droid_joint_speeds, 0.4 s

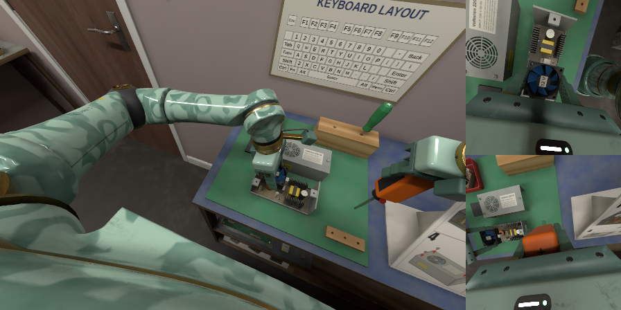R joints 108 59 -91 138 112 -104 109, 406 -212 1048, 34 2 -94, 5 -100 -1, 42. L joints 73 27 -79 113 -135 93 -36, 395 6 915, -2 -34 -94, -100 1 1, 59. Torso joints 323. Base. Camera 138 27 1347, 52 22 -83, 39 -92 0

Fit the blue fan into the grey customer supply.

[0.00, 0.00, 0.00, 0.00, 0.00, 0.00, 0.00, 0.71, -0.16, 0.03, -0.01, -0.10, 0.02, -0.16, -0.05, 0.55, 0.000, 0.000, 0.000, 0.000]
